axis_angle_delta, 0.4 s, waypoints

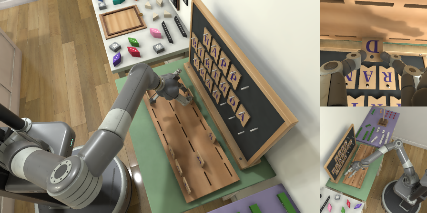R 681 293 82, 61 24 -75, -36 93 0, 30, tips 0 -28 176, 30 117 163, 0 25 178, -30 118 163. Base. Camera 630 -249 851, -7 53 -85, 100 0 -8

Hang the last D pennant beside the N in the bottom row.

position: -0.2 0.0 2.6; rotation: 0.70 -0.71 0.00 0.8; gripper: 1.5; thumb: 0.0 0.1 -0.1; index: 0.0 0.0 0.0; middle: 0.0 -0.3 -0.1; ring: 0.0 0.2 -0.1
base: 0.0 0.0 0.0
